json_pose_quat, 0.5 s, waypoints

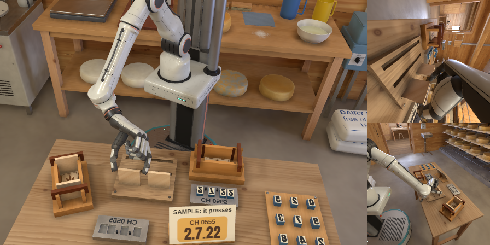R 704 149 99, 75 31 -59, -37 93 1, 59, tips 21 11 176, 21 122 178, 9 62 105, -14 58 94, -30 56 85. Base. Camera 1403 645 1074, -69 -30 -66, -44 90 6
{"arm": {"position": [0.704, 0.149, 0.099], "rotation": [0.442, -0.169, 0.876, 0.089], "gripper": 0.059, "thumb": [0.021, 0.011, 0.176], "index": [0.021, 0.122, 0.178], "middle": [0.009, 0.062, 0.105], "ring": [-0.014, 0.058, 0.094], "little": [-0.030, 0.056, 0.085]}, "base": [0.000, 0.000, 0.000]}

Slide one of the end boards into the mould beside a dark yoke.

{"arm": {"position": [0.705, 0.148, 0.097], "gripper": 0.051, "thumb": [0.021, 0.018, 0.176], "index": [0.021, 0.116, 0.178], "ring": [-0.014, 0.058, 0.093], "little": [-0.030, 0.056, 0.084]}}
